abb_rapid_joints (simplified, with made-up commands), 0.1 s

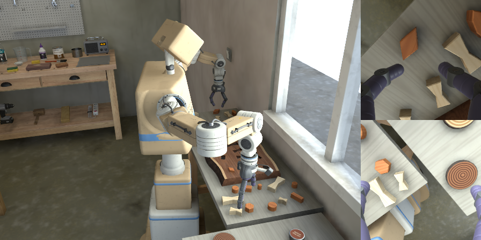R joints 115 67 -114 123 -84 7 -95, 301 -400 168, 0 0 -100, -50 -87 0, 126, tips 0 -74 146, 0 74 147. L joints 103 76 -128 67 -68 13 -125, 294 638 76, 0 -1 -100, 88 -47 1, 44, tips 0 31 146, 0 -30 147. Torso joints 591. Base. Camera 81 -1409 996, -2 89 -45, 100 0 -4
T_ROB_R: MoveAbsJ [115.1,67.1,-114.2,123.3,-83.7,7.0,-95.4], v10, fine, tool0;
T_ROB_R: g_MoveTo 126.1;
T_ROB_R: Set_thumb [0.0,-74.5,146.1];
T_ROB_R: Set_index [0.0,73.8,146.7];
T_ROB_L: MoveAbsJ [103.3,75.8,-127.7,67.0,-67.5,13.1,-125.1], v10, fine, tool0;
T_ROB_L: g_MoveTo 44.2;
T_ROB_L: Set_thumb [0.0,30.8,146.3];
T_ROB_L: Set_index [0.0,-29.9,146.9];
Set_torso [591.2];
Set_base [0.0,0.0,0.0];

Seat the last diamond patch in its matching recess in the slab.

T_ROB_R: MoveAbsJ [115.1,67.0,-114.2,123.3,-83.7,7.0,-95.4], v10, fine, tool0;
T_ROB_R: Set_thumb [0.0,-74.4,146.1];
T_ROB_R: Set_index [0.0,73.6,146.8];
T_ROB_L: MoveAbsJ [96.9,73.0,-128.8,58.5,-62.1,18.1,-126.4], v400, fine, tool0;
T_ROB_L: g_MoveTo 44.4;
T_ROB_L: Set_thumb [0.0,30.9,146.3];
T_ROB_L: Set_index [0.0,-30.3,147.2];
